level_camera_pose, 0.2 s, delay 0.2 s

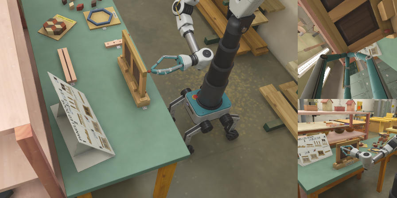R 93 1135 1017, -93 0 -36, 32 50 -81, 0, tips 0 -6 200, 5 3 200, -5 3 200. Base. Camera 1374, 5 80 59, 100 -6 0
R523784504407500464532550419000t500500500i500500500m500500500 B500500500

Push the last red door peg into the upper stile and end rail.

R520784503407502464532550420000t500506497i492495497m508495496
